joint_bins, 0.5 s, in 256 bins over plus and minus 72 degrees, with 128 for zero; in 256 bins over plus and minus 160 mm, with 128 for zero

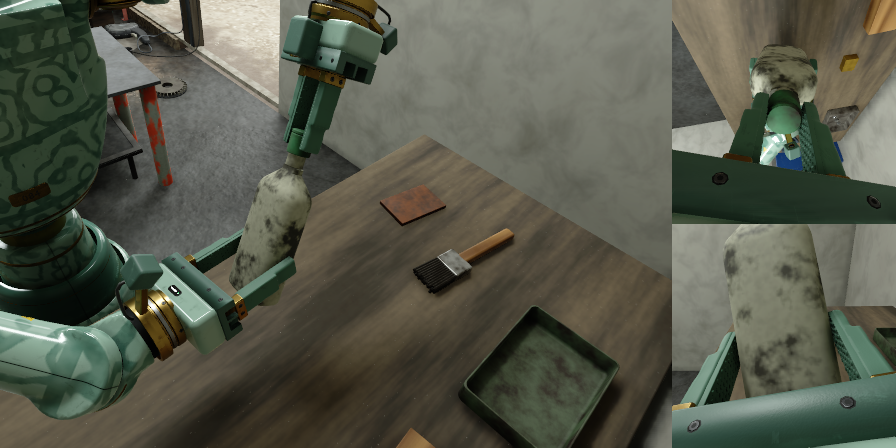R joints 94 5 -117 51 -125 -61 -120, 591 132 187, -1 100 4, 98 0 22, 71. L joints 110 48 -79 84 143 -99 144, 567 209 303, 18 -50 -85, 93 -19 31, 26. Torso joints 310. Camera 879 -92 604, -45 55 -70, 70 71 10

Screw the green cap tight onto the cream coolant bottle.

128 128 128 128 128 128 128 151 126 128 129 128 128 130 127 40 128
